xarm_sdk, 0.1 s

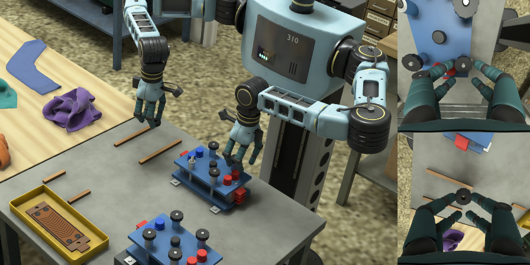R 436 -186 146, -1 0 -100, 92 38 -1, 23, tips 18 -20 131, 19 19 131, -19 11 128, -19 -11 128. L 345 81 108, 0 0 -100, -100 -3 0, 34, tips 19 25 131, 19 -25 132, -19 -23 131, -19 23 131. Base. Camera 1441 819 1125, -63 -52 -58, -68 73 9
right.set_servo_cartesian([436.4, -186.3, 145.5, -179.5, 0.0, 112.5])
right.set_gripper_position(177)
right.move_thumb(18.3, -20.1, 130.8)
right.move_index(18.6, 19.4, 131.3)
right.move_middle(-18.6, 11.0, 128.3)
right.move_ring(-18.6, -11.0, 128.2)
left.set_servo_cartesian([344.9, 80.6, 107.9, 179.7, -0.1, -88.3])
left.set_gripper_position(260)
left.move_thumb(19.0, 25.0, 131.3)
left.move_index(18.6, -25.4, 131.5)
left.move_middle(-18.6, -23.3, 131.1)
left.move_ring(-18.6, 23.3, 130.8)
base.move(0.0, 0.0, 0.0)

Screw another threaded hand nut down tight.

right.set_servo_cartesian([436.5, -186.4, 145.9, -179.5, 0.0, 112.5])
right.set_gripper_position(62)
right.move_thumb(18.3, -9.2, 127.8)
right.move_index(21.6, 2.4, 125.2)
right.move_middle(-18.6, 5.0, 126.4)
right.move_ring(-18.6, -4.9, 126.2)
left.set_servo_cartesian([335.3, 76.8, 108.5, 179.7, -0.1, -55.3])
left.set_gripper_position(255)
left.move_thumb(19.0, 24.6, 131.3)
left.move_index(18.6, -25.0, 131.5)
left.move_middle(-18.6, -24.0, 131.5)
left.move_ring(-18.6, 23.9, 130.9)
base.move(0.2, 0.0, 0.0)
